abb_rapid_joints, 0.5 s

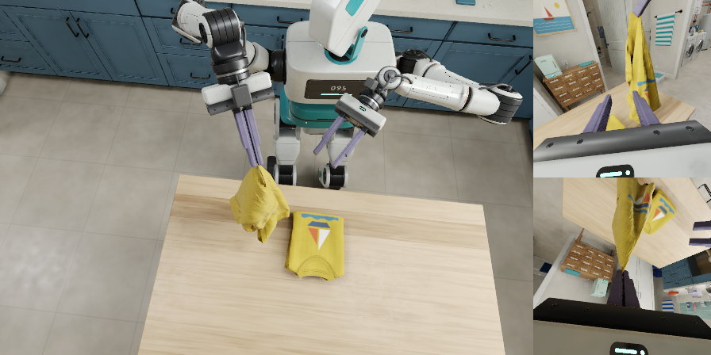R joints -15 143 53 71 -48 80 6, 513 -244 518, 65 24 -72, -36 93 -2, 2. L joints 118 32 -78 133 56 -66 79, 421 -63 354, 73 -61 -31, -64 -77 0, 49. Torso joints 315. Base. Camera 831 -217 1155, -40 0 -92, -1 100 0
T_ROB_R: MoveAbsJ [-14.6,143.3,53.4,71.0,-47.8,79.7,6.5], vmax, fine, tool0;
T_ROB_R: g_MoveTo 2.0;
T_ROB_L: MoveAbsJ [117.8,31.9,-78.2,132.9,56.0,-66.4,79.0], vmax, fine, tool0;
T_ROB_L: g_MoveTo 48.9;
Set_torso [315.0];
Set_base [0.0,0.0,0.0];

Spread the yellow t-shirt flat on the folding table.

T_ROB_R: g_MoveTo 0.0;
T_ROB_L: MoveAbsJ [117.3,30.6,-78.8,131.6,54.5,-66.4,79.3], vmax, fine, tool0;
